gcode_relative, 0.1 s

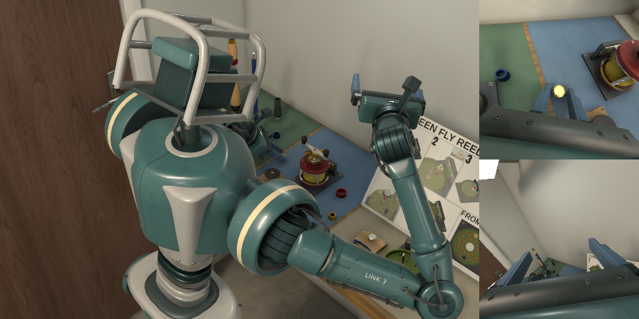R 410 -155 555, 72 69 -7, 68 -72 -14, 110. L 535 295 18, 61 -34 -71, -48 -88 0, 31. Base. Camera -523 -843 1336, 47 60 -65, 76 -65 -4

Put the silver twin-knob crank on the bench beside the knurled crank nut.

T2 G91 G1 X0.1 Y0.0 Z12.2
